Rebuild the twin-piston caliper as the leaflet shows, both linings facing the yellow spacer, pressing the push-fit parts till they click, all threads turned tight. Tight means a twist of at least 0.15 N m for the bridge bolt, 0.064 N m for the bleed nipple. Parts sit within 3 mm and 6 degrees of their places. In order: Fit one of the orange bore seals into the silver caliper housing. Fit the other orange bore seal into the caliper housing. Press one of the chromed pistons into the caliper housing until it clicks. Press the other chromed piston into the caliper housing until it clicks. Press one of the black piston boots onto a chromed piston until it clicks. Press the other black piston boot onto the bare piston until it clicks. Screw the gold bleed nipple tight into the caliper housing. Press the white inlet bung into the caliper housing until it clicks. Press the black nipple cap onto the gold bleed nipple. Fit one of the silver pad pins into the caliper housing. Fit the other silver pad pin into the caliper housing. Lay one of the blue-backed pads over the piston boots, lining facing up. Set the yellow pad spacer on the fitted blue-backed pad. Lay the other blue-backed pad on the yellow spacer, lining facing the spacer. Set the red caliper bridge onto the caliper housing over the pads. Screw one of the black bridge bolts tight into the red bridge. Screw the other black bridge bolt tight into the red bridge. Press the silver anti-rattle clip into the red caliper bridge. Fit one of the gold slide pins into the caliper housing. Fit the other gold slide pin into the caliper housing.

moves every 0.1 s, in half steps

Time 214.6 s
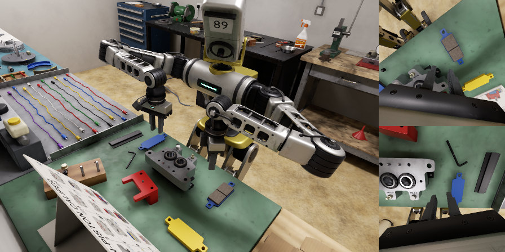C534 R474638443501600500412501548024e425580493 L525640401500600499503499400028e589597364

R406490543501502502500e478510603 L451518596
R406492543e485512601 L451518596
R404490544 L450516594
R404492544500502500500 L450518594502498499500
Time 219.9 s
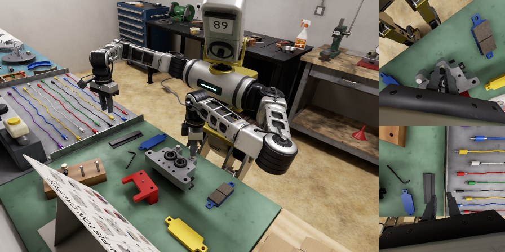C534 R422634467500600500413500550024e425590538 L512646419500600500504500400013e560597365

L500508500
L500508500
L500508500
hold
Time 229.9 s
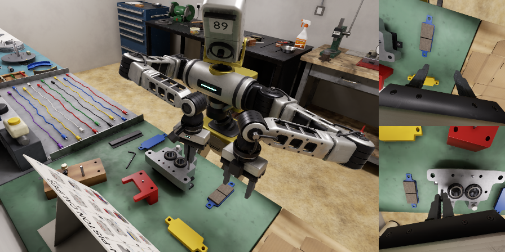C534 R508641404500600500411500546006e455579453 L542634368500600500574500433062e612597372

hold
hold
R500500500501500502512
hold
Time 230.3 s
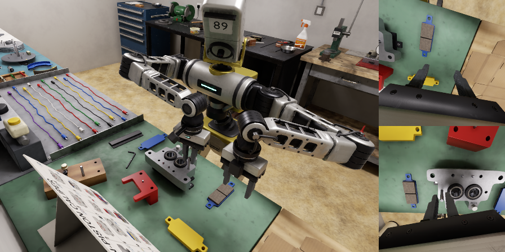C534 R508642404499600500411499546018e455579452 L542634368500600500574500433062e612597372

R500500500500500500500
hold
hold
hold
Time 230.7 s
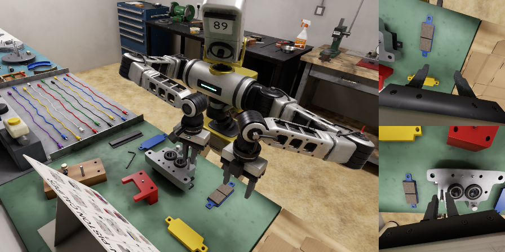C534 R508642404500600500411500546018e455579452 L542634368500600500574500433062e612597372

hold
hold
R498472499
R493446498
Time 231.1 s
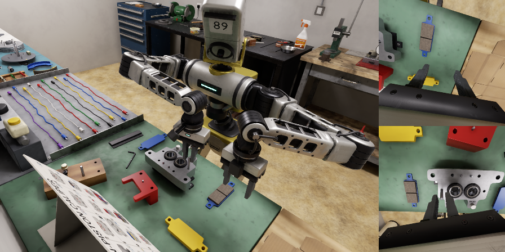C534 R508638404500600500411500546018e455578453 L542634368500600500574500433062e612597372

R470440497
R443448496500502500500
R416462493
R399478492
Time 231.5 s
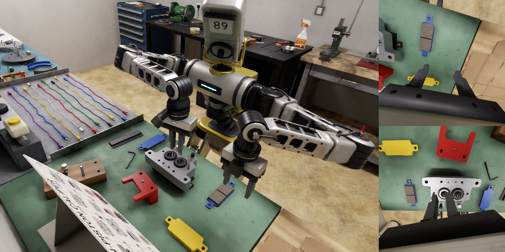C534 R494628403500600500412500547018e450574458 L542634368500600500574500433062e612597372

R390492490
R388498490500502500500
R388502490
R388506492500502500506
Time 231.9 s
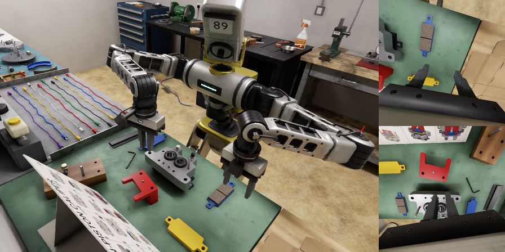C534 R473627401500600500412500548018e441576466 L542634368500600500574500433062e612597372

R388510492
R390512490501502502500
R390512490
R390514492500502500500
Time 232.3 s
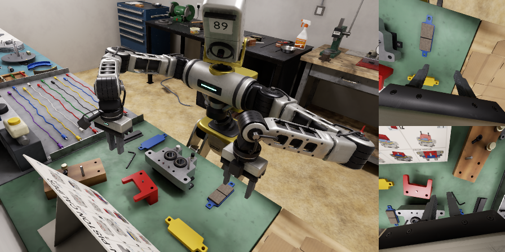C534 R446630399500600500413500549024e436580470 L542634368500600500574500433062e612597372

R390518492
R392522491
R399528492501502502500
R413536492
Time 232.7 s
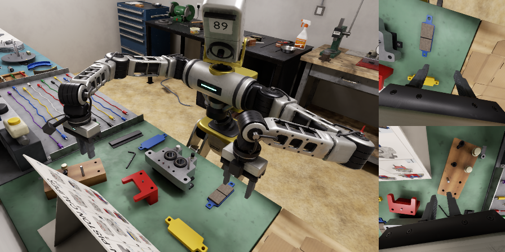C534 R424636398501600501414500550024e436585469 L542634368500600500574500433062e612597372

R447542493
R476542496
R495526497
hold
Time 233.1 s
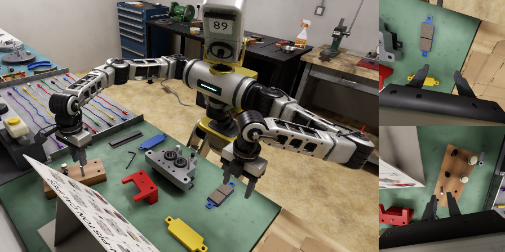C534 R418643397500600501413500550024e437590466 L542634368500600500574500433062e612597372

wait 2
R500500500
R500502500
R500512500
R500522500
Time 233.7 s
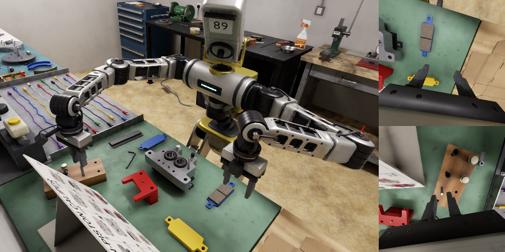C534 R418643397500600500414500550024e436590467 L542634368500600500574500433062e612597372

R498530499
R499534498
R500528500
R500518500
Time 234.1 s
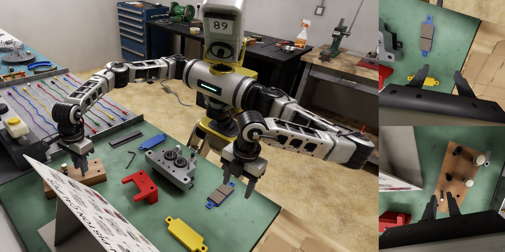C534 R418650397500600501414500550024e436593467 L542634368500600500574500433062e612597372

hold
hold
R500500500500500500476
hold
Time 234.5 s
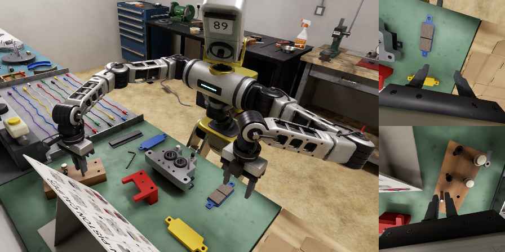C534 R418651397500600500414500550007e436594466 L542634368500600500574500433062e612597372

hold
hold
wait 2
R500468500
R502434501
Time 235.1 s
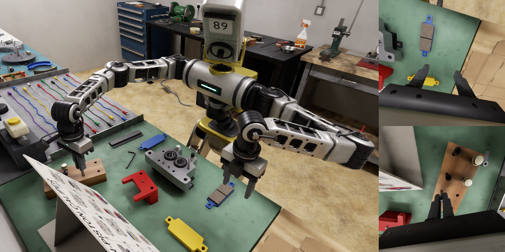C534 R418646397500600500414500550006e436593467 L542634368500600500574500433062e612597372

R512414505
R525416510
R549432522
R573454534500498500500
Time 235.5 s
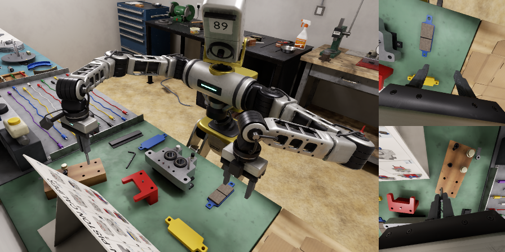C534 R426631400499600500413499550006e435584470 L542634368500600500574500433062e612597372

R590478543e475472548
R599492544
R603500547501498498500
R603500547
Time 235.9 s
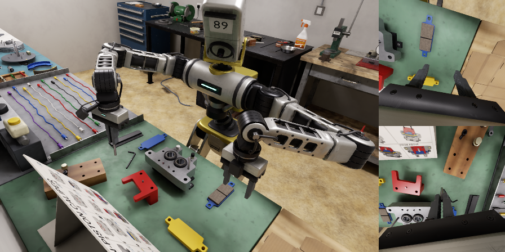C534 R447629410499600500413499549006e431579479 L542634368500600500574500433062e612596372

R603502547501498498500
R605500545
R605500545500498500500
R603502545
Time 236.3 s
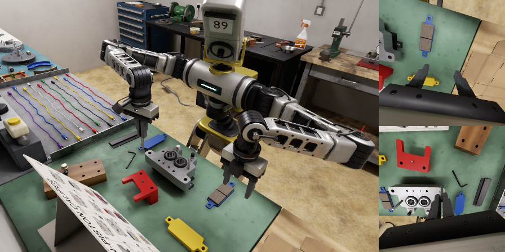C534 R469629420499600500412499547006e431577481 L542634368500600500574500433062e612596372

R594506543502498499500e515482486
R582514536501498498500
R552526524
R523532510
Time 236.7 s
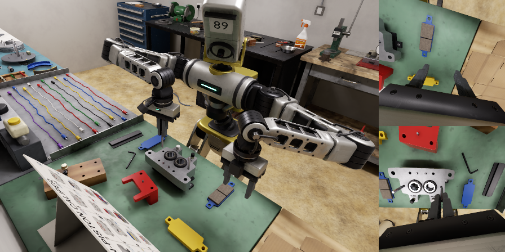C534 R484632426499600501412499547006e433574478 L542634368500600500574500433062e612596372

R505522503
R502508499
hold
hold
R498508499
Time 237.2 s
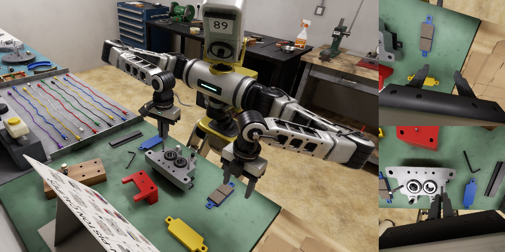C534 R484634426500600501412500547006e433576477 L542634368500600500574500433062e612596372

R500514500
R500514500
R500510500
R500510500
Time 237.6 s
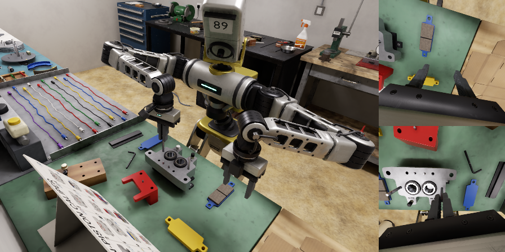C534 R484637426500600501412500547006e433577477 L542634368500600500574500433062e612596372

R500508500
R500506500
R500502500
hold
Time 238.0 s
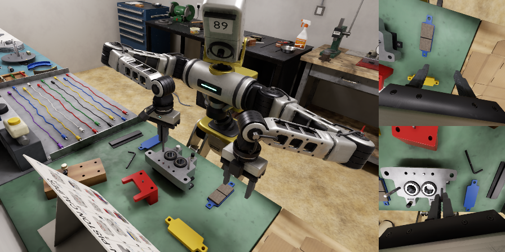C534 R484638426500600501412500547006e433578477 L542634368500600500574500433062e612596372

hold
R500508500
R500518500
R500520500
R500514500
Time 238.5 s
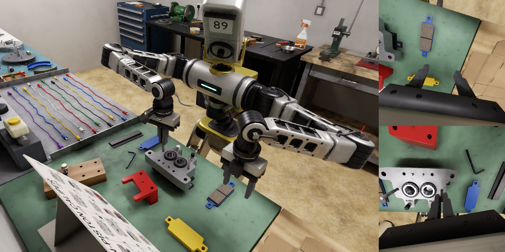C534 R484641426500600501412500547006e432579476 L542634368500600500574500433062e612596372

hold
hold
R500502500500500500512
hold
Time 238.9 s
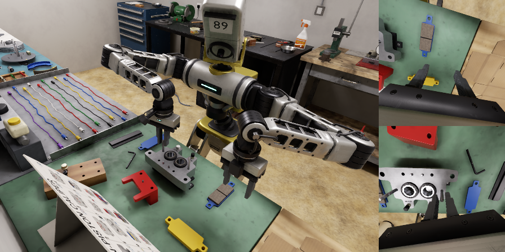C534 R484642426500600501412499547018e432579476 L542634368500600500574500433062e612596372

hold
hold
hold
hold
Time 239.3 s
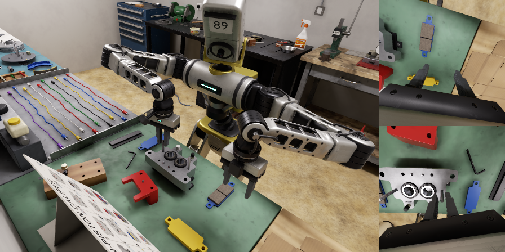C534 R484642426500600501412500547018e432580476 L542634368500600500574500433062e612596372

hold
hold
R498468501 L496516524
R496438501 L490536550
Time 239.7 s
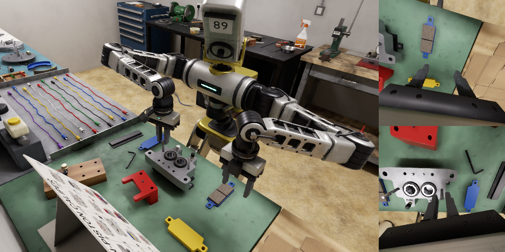C534 R484640426500600501412500547018e433578476 L542635370500600500574500433062e612597372

R483428513500504500500 L487550570
R468436527500506500500 L485558578
R444460546500508500500 L485568576
R425484559500510500500 L488574565e480512489
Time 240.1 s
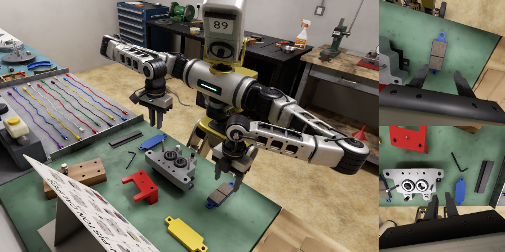C534 R475627434500600500414500551018e429574486 L539650387500600500574500433062e609600371

R416502568500510500500 L492570539e486514493
R415512570500510500540e470520607 L496558518
R413516570502512501540 L499534504
R411514571502512501538
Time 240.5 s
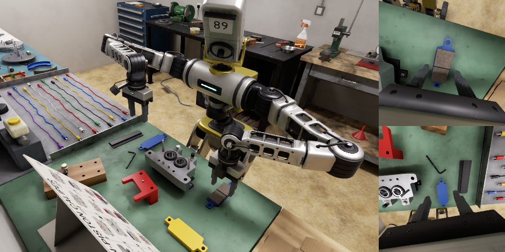C534 R459628447500600500418500557055e423578509 L538660391500600500574500433062e607602370

R413516570500510500500 L500502500
R413516570500510500500
R413514570500512500500
R415514568501512502500
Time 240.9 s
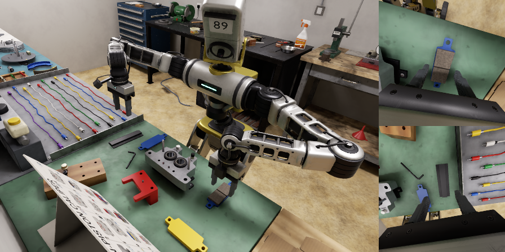C534 R438632464500600500424501564062e423587532 L538660391500600500574500433062e607602370

R425512559501510502500
R442510546502506499500
R468506527502504499500
hold
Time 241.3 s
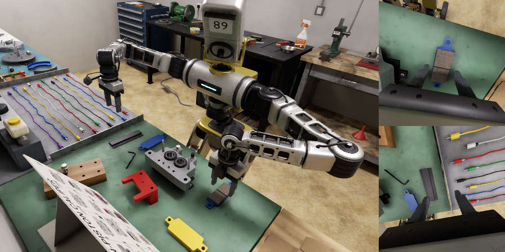C534 R427634473501600500426500568062e427592543 L538660391500600500574500433062e607602370

hold
R499498498
L500502500
L498510501
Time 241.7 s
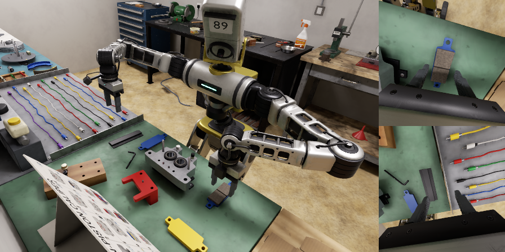C534 R427634472500600501427500568062e427591543 L538661391500600500574500433062e607602370

L498522501
L499526498
L500524500
L500520500
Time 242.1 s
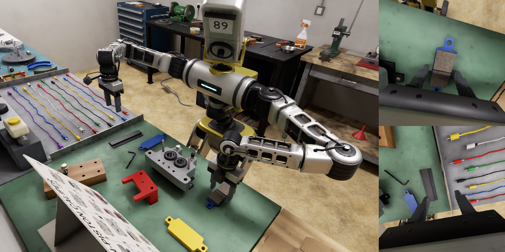C534 R427634472500600500427500568062e427591543 L537666391500600500574500433062e606604370

L500516500
hold
L500502500
L500500500500500500477
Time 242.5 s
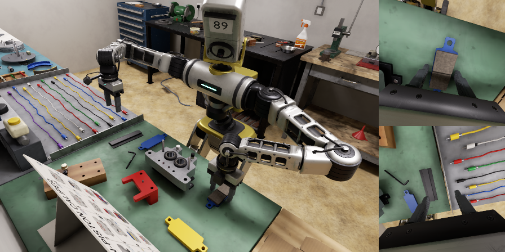C534 R427634472500600500427500568062e426591543 L538667391500600500574500433056e606605370

hold
hold
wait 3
L498468501500510500500
L495434503500522500500
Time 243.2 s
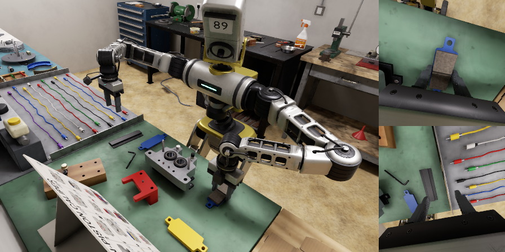C534 R427634472500600501427500568062e426591543 L537665391500600500572500431048e606604370

L487408507500534500500
L477398514500546500500
L461398523500556500500
L446408531500562500500
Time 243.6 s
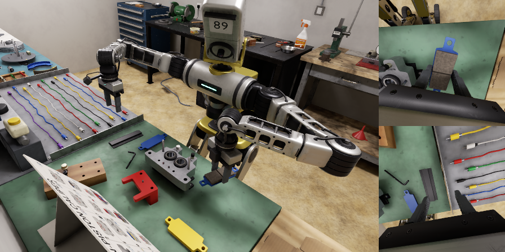C534 R427634472500600501427500568062e426591543 L534647393500600500552500414048e599598367

L435426538500568500500
L430444541500570500500
L425460545500570500500
L423470547500570500500e397478500
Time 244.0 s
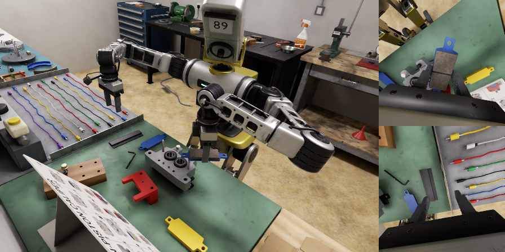C534 R427634472500600501427500568062e426591543 L520632401500600500503500400048e576592364

L423478547501570502500e399484510
L425484545501570502500e403490517
L428496542501566502500e411498521
L437510537500558500500e431492520
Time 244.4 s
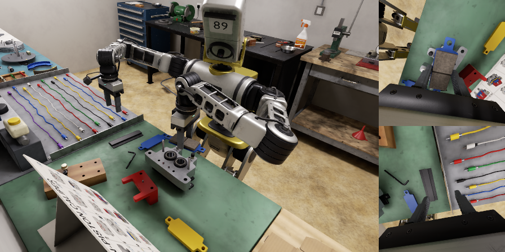C534 R427634472500600501427500568062e426591543 L502629412500600500448500415048e555590367

L461528525500538500500e460490515
L484536508501520502500e489498505
L496524501e503506497
L500508500
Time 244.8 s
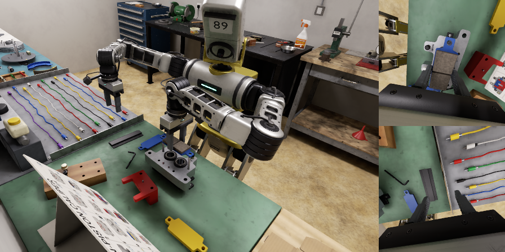C534 R427634472500600501427500568062e426591543 L496635415500600500432500426048e550589369

hold
hold
L500504500
L500510500498500501500
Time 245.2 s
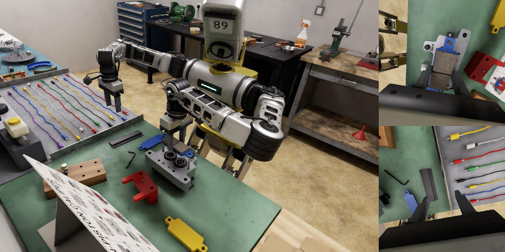C534 R427634472500600501427500568062e427591543 L496636416500600500433500426048e550590369

L498512501
L498510501
L500508500
L502506499
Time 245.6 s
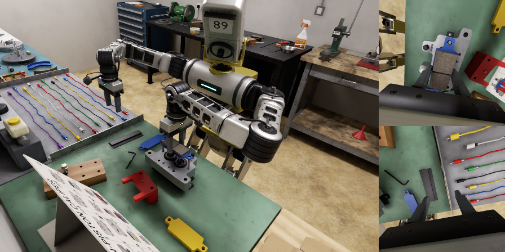C534 R427634472500600500427500568062e426591543 L496638416500600499432499426048e550591368

L500504500
hold
L500498500
hold
L500500500
L500514500
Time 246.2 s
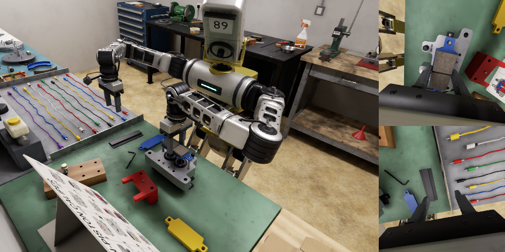C534 R427634472500600500427500568062e427591543 L496639415500600499432499426048e550591368

L500532500
L500540500
L500538500
L500526500
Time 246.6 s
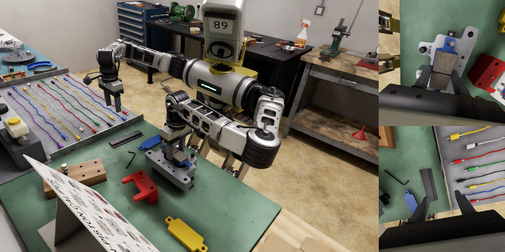C534 R427634472500600500427500568062e427591543 L496647415500600499432499426048e550596368

L502514499
hold
L500500500
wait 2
L500502500500500500510
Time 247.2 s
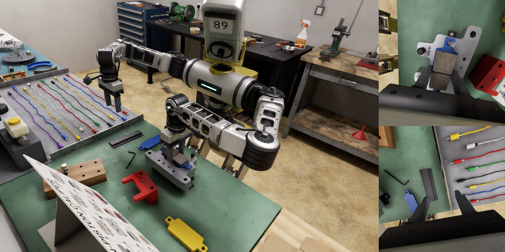C534 R427634472500600500427500568062e427591543 L496649415500600500432500426048e550597368

hold
hold
hold
hold
hold
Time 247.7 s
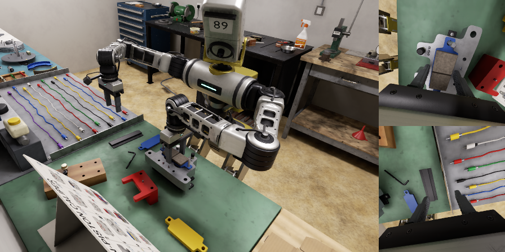C534 R427634472500600500427500568062e426591543 L496649415500600500432500426058e550597368

L499474498
L500450494
L504442476
L508448452
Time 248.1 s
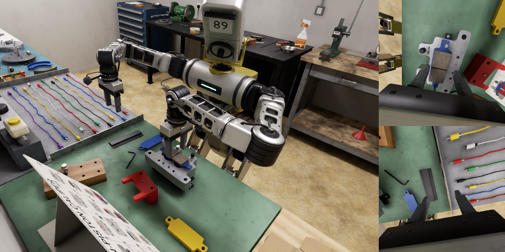C534 R427634472500600500427500568062e426591543 L496641413500600499432499426058e552593368

L514462426
L517476409500498500500
L517488400
L517498398499498498504e558498491
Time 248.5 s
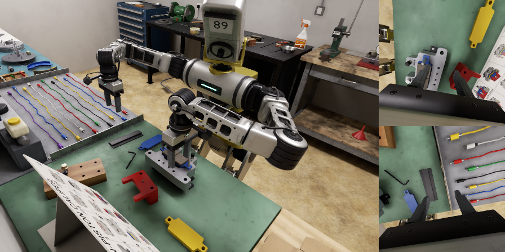C534 R427634472500600500427500568062e427591543 L500635395499600500433500426058e564592365

Re502494499 L517504398e550500493
R500500500 L517508400500498500500
L519516400
L518526402
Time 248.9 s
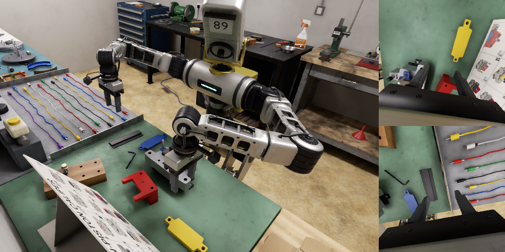C534 R427634472500600500427500568062e427591543 L504637371500600501434500425062e574594364

L515538407498498501500
L515550415
L513566430
L509580448
